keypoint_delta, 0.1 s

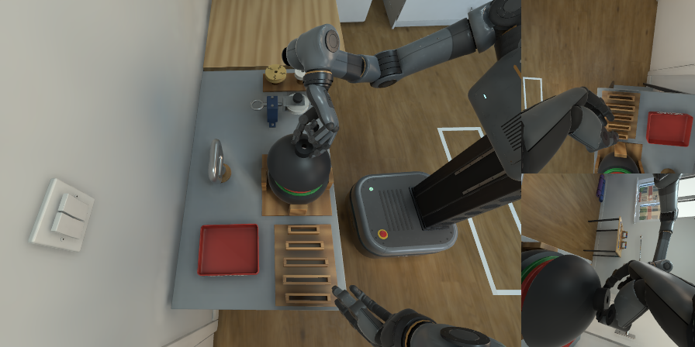R 85 540 318, -55 67 -50, 67 -1 -74, 21, tips 17 21 123, 26 72 125, 6 45 63, -14 43 56. L 132 540 -11, -55 56 62, -39 -83 41, 20, tips 17 -29 124, 25 -65 125, 6 -65 124, -14 -65 121. Camera 774, -3 91 42, 100 4 0

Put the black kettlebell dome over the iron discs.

R500499501514504487494502510t505535487i497465485m500500500r500500500 L501499500502505498498497502i500500500m500500501r500500500
